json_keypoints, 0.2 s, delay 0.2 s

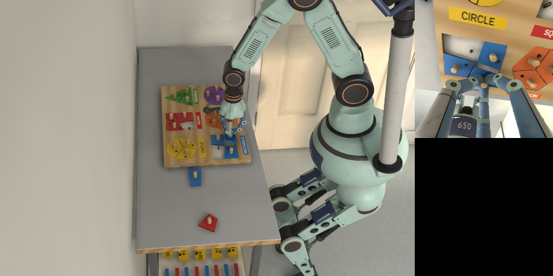R 337 -52 812, 0 0 -100, -34 -94 0, 8, tips 0 -11 147, 11 6 147, -11 7 147. Base. Camera 549 1224 1952, -7 -74 -67, -100 9 1
{"arm": {"points": [337.4, -51.8, 931.5, 342.1, -38.5, 811.5, 332.5, -65.2, 811.5], "thumb": [0.0, -11.2, 146.7], "index": [11.1, 6.1, 146.8], "middle": [-10.9, 6.7, 146.5]}, "base": [0.0, 0.0, 0.000]}

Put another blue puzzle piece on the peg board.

{"arm": {"points": [337.1, -51.5, 924.8, 340.7, -42.9, 804.8, 333.9, -61.6, 804.9], "thumb": [0.0, -6.2, 144.3], "index": [3.6, 1.6, 142.9], "middle": [-4.6, 2.4, 143.0]}, "base": [0.1, -0.1, 0.000]}
